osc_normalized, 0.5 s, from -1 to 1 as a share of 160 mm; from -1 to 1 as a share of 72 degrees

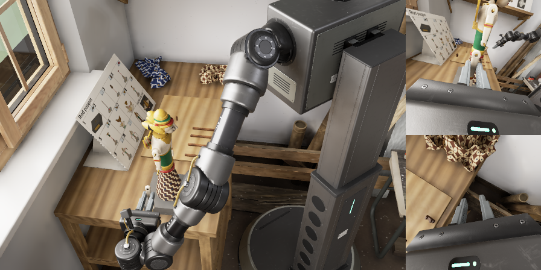R 510 -100 821, 57 0 -82, 0 -100 0, 29. L 128 605 939, 76 -64 -4, -64 -76 0, 14. Base. Camera -649 837 1941, 63 -36 -69, -53 -85 -5

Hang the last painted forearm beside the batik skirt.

[0.000, 0.000, 0.000, 0.000, 0.000, 0.000, 0.48, 0.075, -0.188, -0.021, -0.018, -0.011, -0.008, 1.00, 0.000, 0.000, 0.000]
